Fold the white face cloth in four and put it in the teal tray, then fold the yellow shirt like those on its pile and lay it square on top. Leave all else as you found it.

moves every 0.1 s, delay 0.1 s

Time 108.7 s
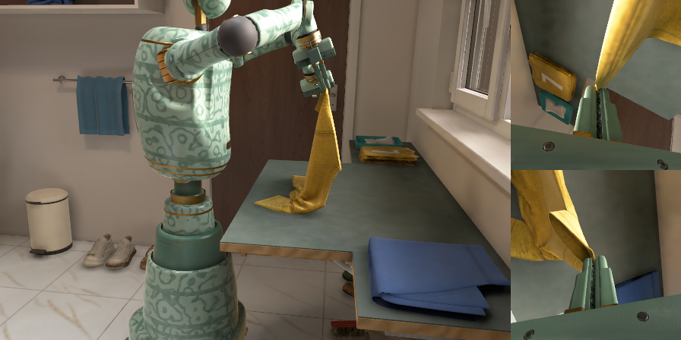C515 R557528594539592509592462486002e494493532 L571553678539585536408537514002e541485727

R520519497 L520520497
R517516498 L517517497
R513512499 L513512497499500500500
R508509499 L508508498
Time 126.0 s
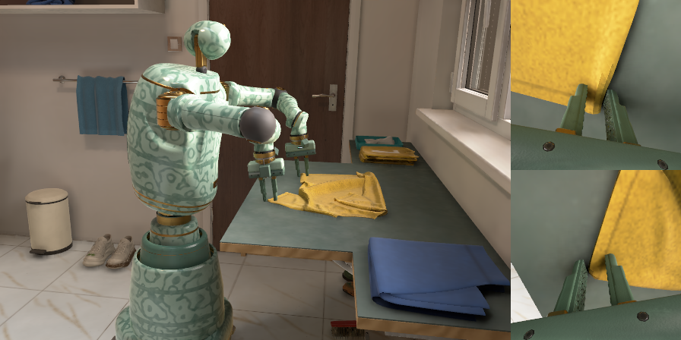C515 R518619613515599497598485485023e507546544 L552619689515599500401515505022e529553758

R507502499499500494500 L507503500499500495500
R507502499499501493493 L506503500500500494493
R508502499499501492500 L508503499500500491500
R506502499499500491495 L506502499499500490495
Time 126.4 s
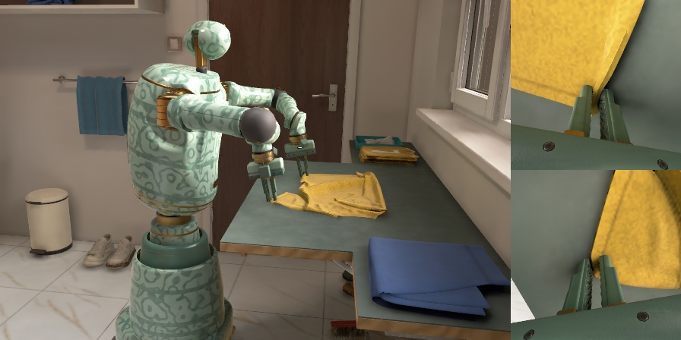C515 R520619612522598496596478485012e507547545 L553619689521598499402521505012e529553759

R508502499498500491500 L508502499499500491500
R506501499499500493504 L506502499499500493503
R506501499499500495495 L505502499500500495495
hold
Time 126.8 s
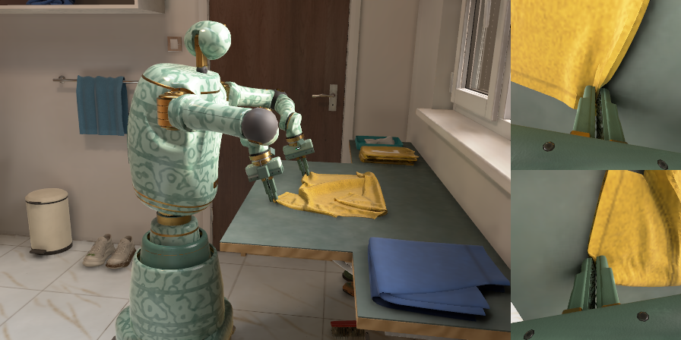C515 R521619612532595495593468485006e508547545 L555619689532595499405532505005e528555760

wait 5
R501501500
hold
hold
R500499500500500501500 L502500500499500500500
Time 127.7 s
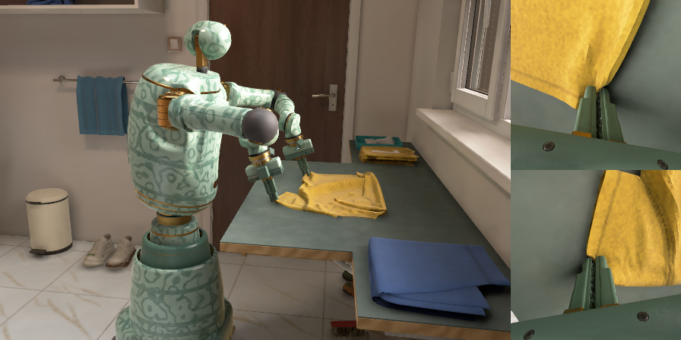C515 R522619612534594494593466485002e508548546 L555619689534594499406534505002e528555760

R500496500500500502500 L502497502499501500500
R498493501501500504500 L500494504499502500500
R495491501501500504500 L498490506498503500500
R493492502501500505500 L497492507499504500500
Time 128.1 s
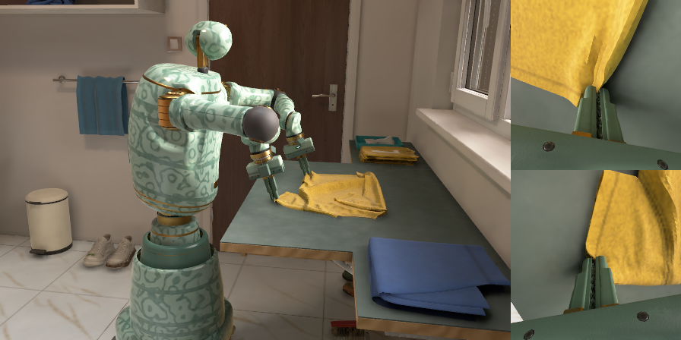C515 R522617612530595495594469485002e508546546 L556618690534594497406534506002e527554761

R494493502501500505500 L497495508500503500500
R493494502501500505500 L497497508500503500500
R491495502500500505500 L496497509501503500500
R490496503500500505500 L494498510501503500500
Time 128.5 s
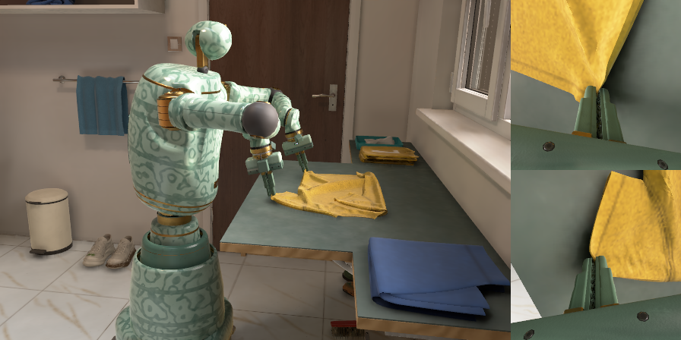C515 R519614613524597496596476485002e508543545 L555615693533594495406534511002e523553766

R490497504501500505500 L494499511501503500500
R491498503501500504500 L495499510
R494499502500500503500 L496499507501502500500
R496500501
